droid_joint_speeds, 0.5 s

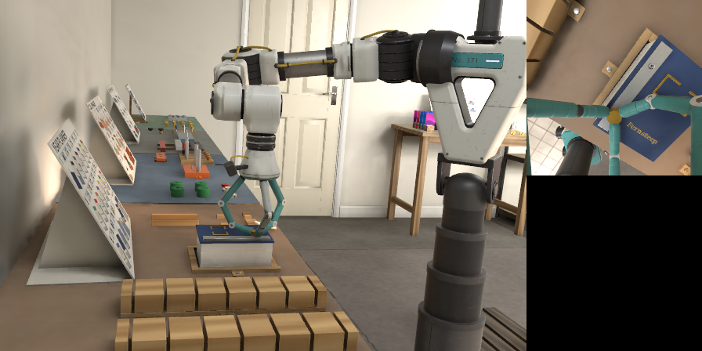R joints 76 65 -87 103 -99 80 -13, 469 -302 851, 0 0 -100, -63 -77 0, 15, tips 0 -14 166, 12 7 167, -12 8 167. Torso joints 369. Base. Camera 1400 330 1222, -82 -54 -19, -56 82 6

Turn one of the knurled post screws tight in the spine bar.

[-0.05, 0.00, 0.05, -0.01, -0.01, 0.02, 2.07, 1.00, 0.000, 0.000, 0.000, 0.000, 0.000, 0.000, 0.000, 0.000, 0.000, 0.001, 0.000, 0.000, 0.000]
